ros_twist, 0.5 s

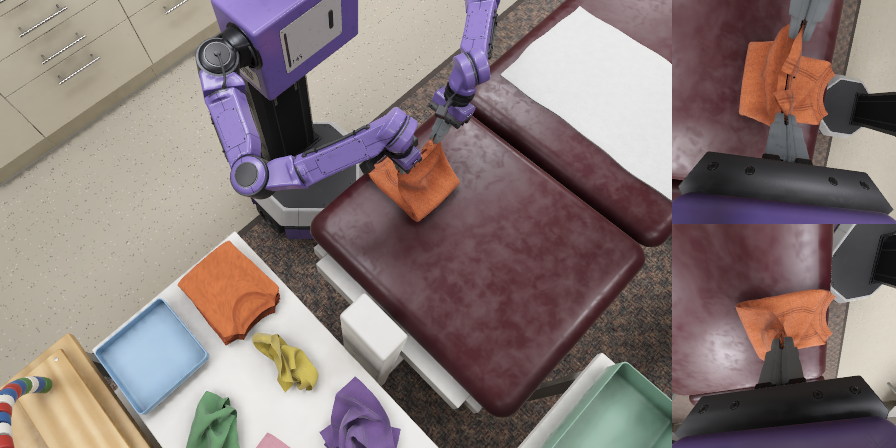R 504 -58 925, 1 21 -98, -100 1 -1, 5. L 506 69 925, 0 -34 -94, -100 1 0, 4. Base. Camera 873 -583 2024, -31 25 -92, 69 72 -4

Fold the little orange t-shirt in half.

right_twist: {linear: {x: 0.001, y: 0.000, z: 0.000}, angular: {x: 0.00, y: 0.00, z: 0.00}}
right_gripper: {position: 0.000}
left_twist: {linear: {x: 0.000, y: 0.000, z: 0.000}, angular: {x: 0.00, y: 0.00, z: 0.00}}
left_gripper: {position: 0.000}
cmd_vel: {linear: {x: 0.002, y: 0.000}, angular: {z: 0.000}}
